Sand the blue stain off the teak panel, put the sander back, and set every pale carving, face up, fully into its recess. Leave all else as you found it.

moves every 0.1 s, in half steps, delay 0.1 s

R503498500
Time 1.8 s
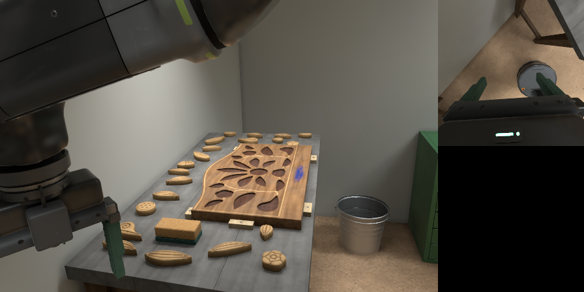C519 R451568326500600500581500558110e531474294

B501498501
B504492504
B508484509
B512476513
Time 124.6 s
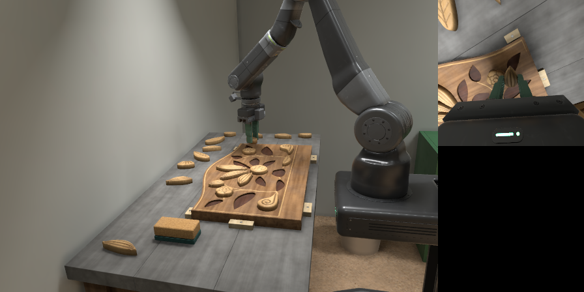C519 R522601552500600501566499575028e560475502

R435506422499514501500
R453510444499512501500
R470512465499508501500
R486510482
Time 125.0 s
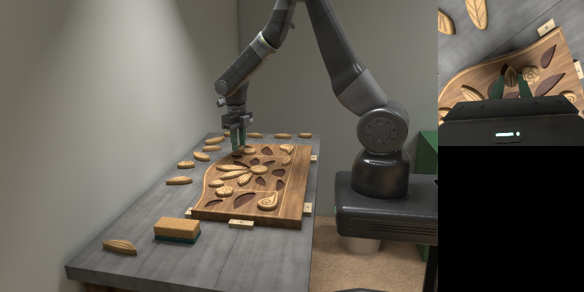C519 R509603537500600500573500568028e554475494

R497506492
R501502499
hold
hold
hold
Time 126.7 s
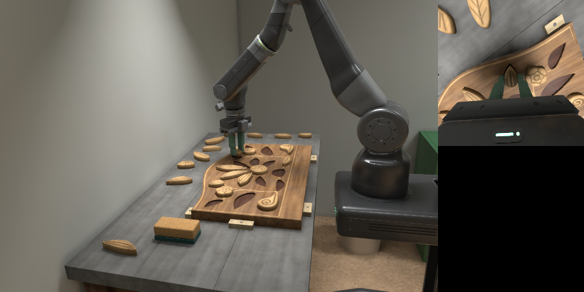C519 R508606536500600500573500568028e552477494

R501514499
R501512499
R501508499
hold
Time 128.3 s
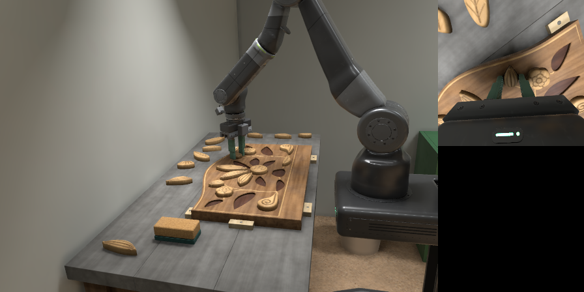C519 R508609536500600500573500568034e550478495

R501498499
R503494500
R500486500
R494478503
R482472511501502501519
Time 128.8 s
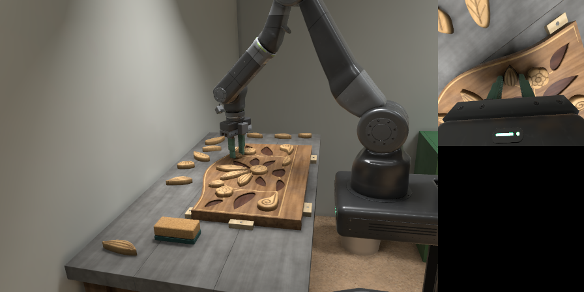C519 R508608536500600500573500568034e550478495

R460474523
R435480539500502500500
R412490552
R401498559500502500500
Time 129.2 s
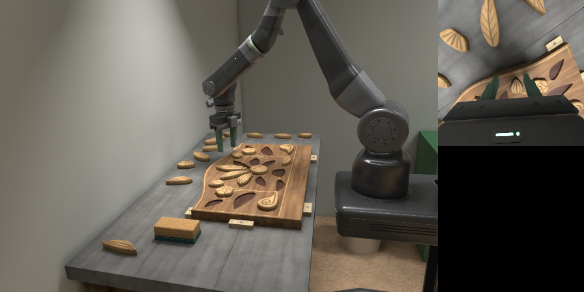C519 R497603542500600500574500567053e548479496

R401502556500504500500
R416504548
R441508535
R466510520501500501500
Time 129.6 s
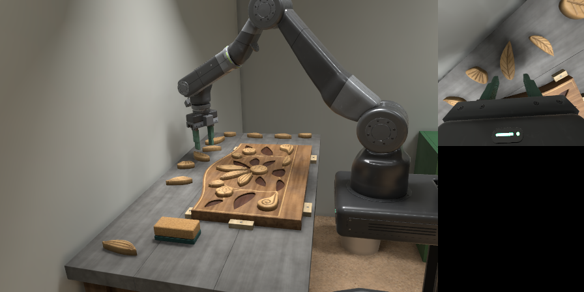C519 R478604554500600500575500566053e536491503

R485508508
R496504502
hold
hold
hold
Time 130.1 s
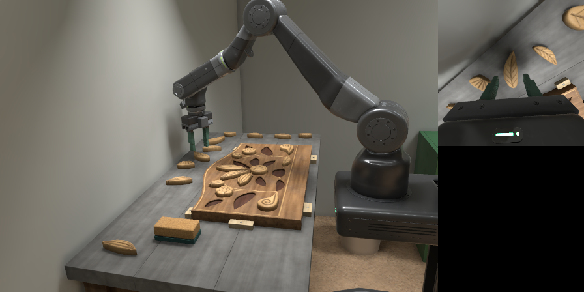C519 R474606556500600500575500566053e532495505

R501508499
R501518499
R501530499
R501534499
R501532499
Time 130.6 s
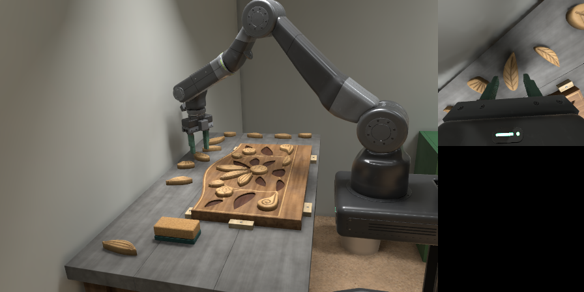C519 R474609556500600500575500566053e531497506

R503522497500500500474
R503512497
hold
hold
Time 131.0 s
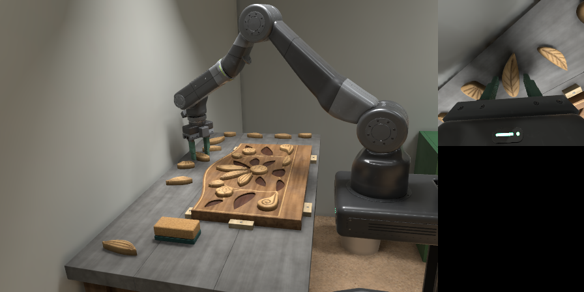C519 R474615556500600500575500566053e529499507

hold
hold
R501496499
R501488499
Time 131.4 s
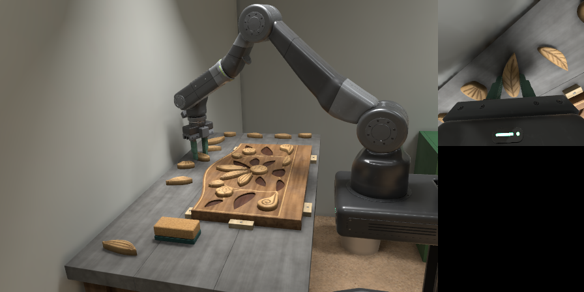C519 R474615556500600500575500566036e529499507

R501478499
R501466499
R504456498500502500500
R520452496500506500500
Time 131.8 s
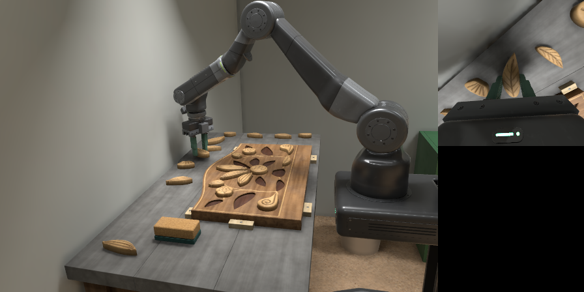C519 R474610556500600500576500566036e531497506

R539456492500512500500
R572468487500522500500
R598480481500530500500
R619490479500536500500
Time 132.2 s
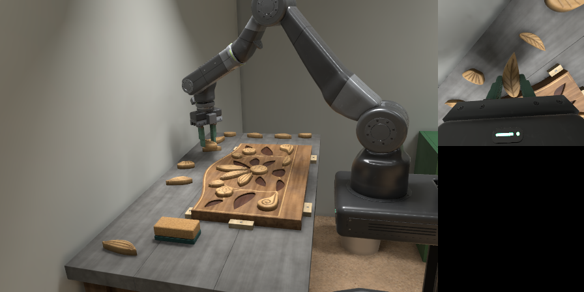C519 R485602554500600500583500556036e538489504

R631496478500540500500
R635498476500540500500
R632498477500540500500
R622502478500538497500
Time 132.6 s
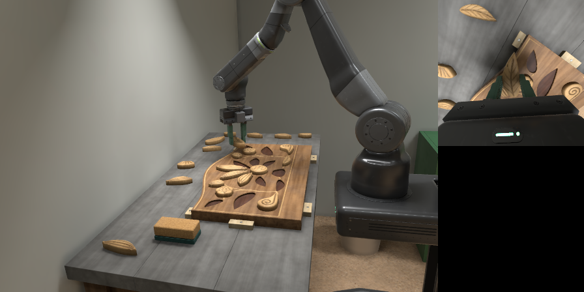C519 R513601549499600500596501530036e554477500

R608506482500532497500
R580510486499524499500
R553510489500516500500
R527510494501508499500
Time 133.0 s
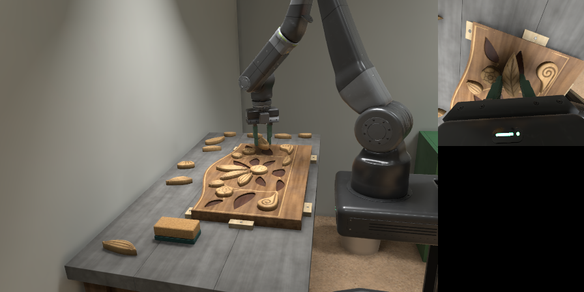C519 R533603546499600500600501508036e565472498

R508508497
hold
hold
R501498499
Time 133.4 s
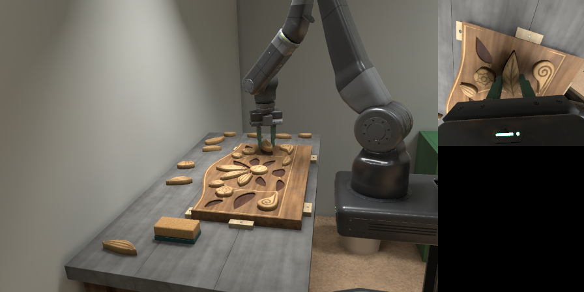C519 R535604546500600500600500506036e565472499

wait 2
R501502499
R501506499
R501510499
R500514500
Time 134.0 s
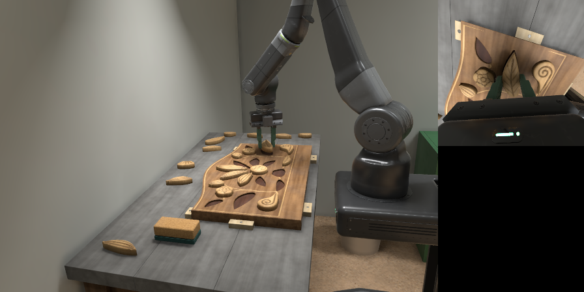C519 R536605546500600500600500506036e565472499

R500516500
R501516499
R501512499
R501506499
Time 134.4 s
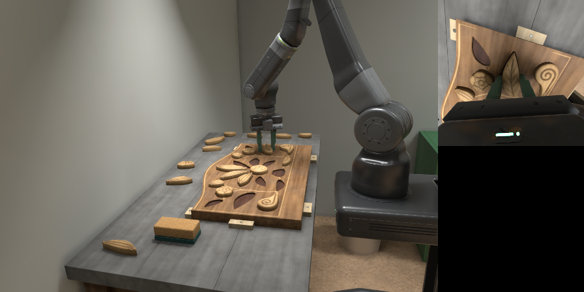C519 R536609546500600500600500506036e563474501

R501502499
hold
hold
R501498499
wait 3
R500500500500500500510
R500500500500500500506
hold
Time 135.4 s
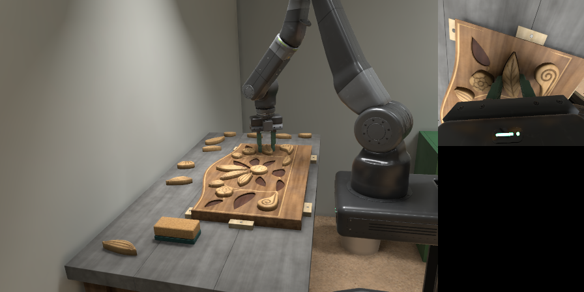C519 R535609546500600500600500506036e562474501

hold
R500498497
R503494497
R503486500
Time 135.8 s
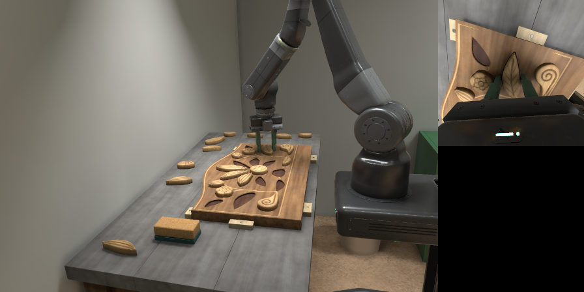C519 R535609546500600500600500506042e562474501

R504478504500496500500
R509474517500490500500
R519476539500476500500
R530480565500462500500
